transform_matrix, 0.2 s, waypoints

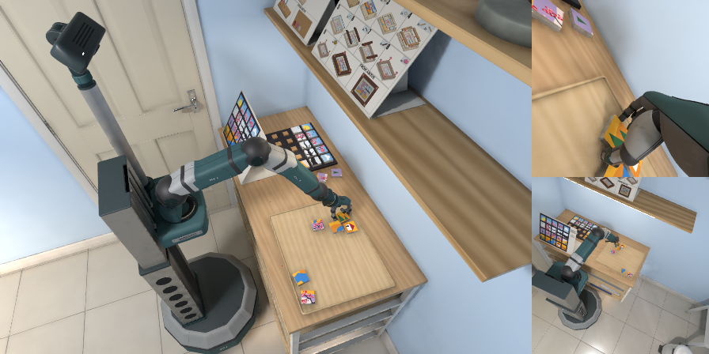R 709 -140 21, 3 -25 -97, 99 11 0, 37, tips 15 11 124, 15 83 125, 7 43 74. Base. Camera 178 -784 1227, 19 62 -76, 93 -35 -6
matrix: -0.101 0.994 0.030 0.709 0.963 0.105 -0.249 -0.140 -0.250 0.004 -0.968 0.021; gripper: 0.037; thumb: 0.015 0.011 0.124; index: 0.015 0.083 0.125; middle: 0.007 0.043 0.074
base: 0.000 0.000 0.000

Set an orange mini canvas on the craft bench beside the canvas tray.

matrix: -0.108 0.994 0.029 0.709 0.960 0.111 -0.258 -0.140 -0.259 0.000 -0.966 0.021; gripper: 0.032; thumb: 0.015 0.017 0.124; index: 0.015 0.078 0.125
